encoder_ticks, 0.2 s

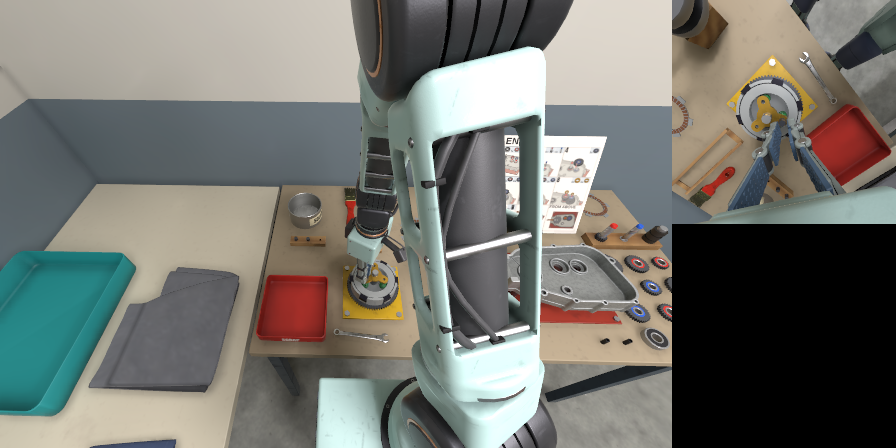R joints -31 25 -20 134 23 24 110, 360 76 122, 0 1 -100, -88 47 0, 14. Torso joints 402. Base. Camera -4 137 753, 63 1 -77, 2 -100 0
1694,2331,1815,3577,2305,2318,3297,14,402,0,0,2048

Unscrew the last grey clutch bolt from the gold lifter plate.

1732,2324,1858,3580,2260,2311,3169,8,402,0,0,2048
